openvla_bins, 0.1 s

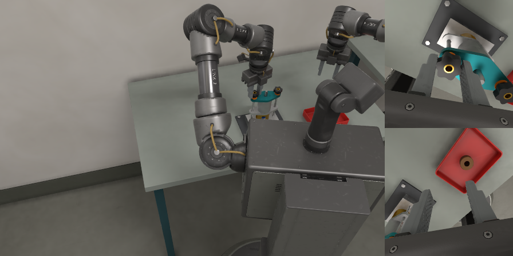R 545 -220 1436, 4 67 74, 91 28 -30, 46. L 250 -140 1422, 4 67 75, 87 -39 31, 31. Base. Camera 1172, -4 -67 -74

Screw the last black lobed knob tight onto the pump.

128 128 128 128 128 128 106 128 128 128 128 131 131 51 128 128 128
